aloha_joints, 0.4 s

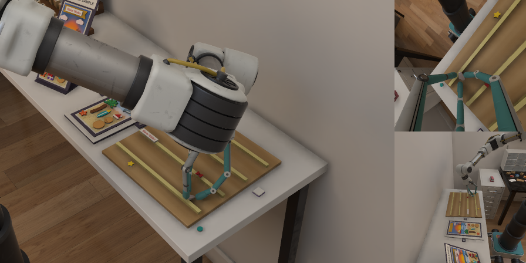R joints 58 40 -92 92 83 -87 40, 415 -221 32, -43 -5 -90, 87 23 -43, 20, tips 0 -17 199, 14 8 200, -14 8 199. Torso joints 531. Base. Camera -70 -912 925, 45 62 -65, 81 -59 0
[1.015, 0.697, -1.598, 1.613, 1.444, -1.518, 0.697, 0.12, 0.000, -0.017, 0.199, 0.014, 0.008, 0.200, -0.014, 0.008, 0.199, 0.531, 0.000, 0.000, 0.000]

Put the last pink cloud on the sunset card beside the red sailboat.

[1.006, 0.697, -1.600, 1.613, 1.435, -1.507, 0.698, 0.11, 0.000, -0.015, 0.199, 0.013, 0.007, 0.200, -0.013, 0.007, 0.199, 0.531, 0.000, 0.000, 0.000]
